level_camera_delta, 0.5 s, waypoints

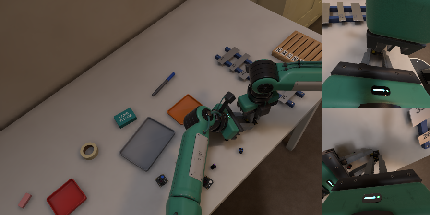R 193 833 498, 1 100 0, 95 -1 32, 15. L 173 851 495, 77 58 27, 34 -1 -94, 31. Camera 870, -11 82 56, 99 13 0

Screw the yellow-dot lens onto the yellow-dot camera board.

R500500501500616499495 L500500500500500500492
